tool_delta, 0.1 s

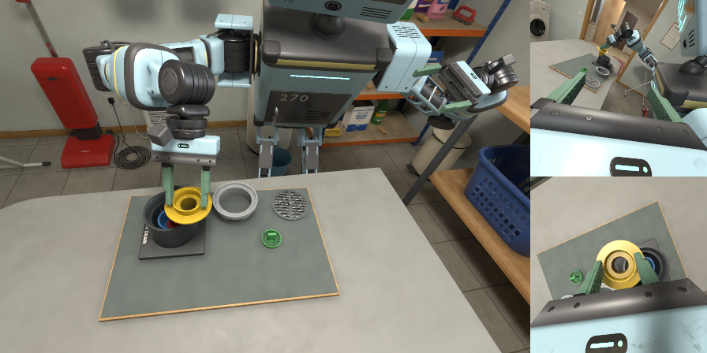R -115 419 318, -1 86 -50, -100 0 3, 54. L 435 311 605, -95 7 -32, -32 -26 91, 110. Base. Camera 590, 6 73 68, 100 -8 0

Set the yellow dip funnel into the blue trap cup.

R497507499500500500490 L500499500 B500500500
